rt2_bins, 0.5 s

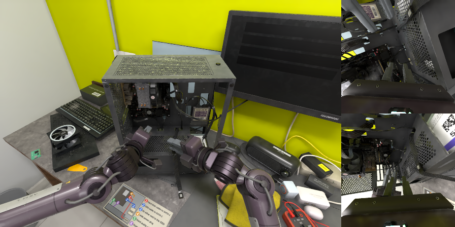R 540 -6 232, 66 69 -30, -13 -28 -95, 20. L 605 92 227, 93 -18 -31, -20 46 -86, 26. Base. Head 0 38. Camera 141 1 681, 79 0 -61, 0 -100 0

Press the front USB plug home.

0 128 128 128 128 128 128 209 129 127 130 145 132 131 194 128 128 128 128 128
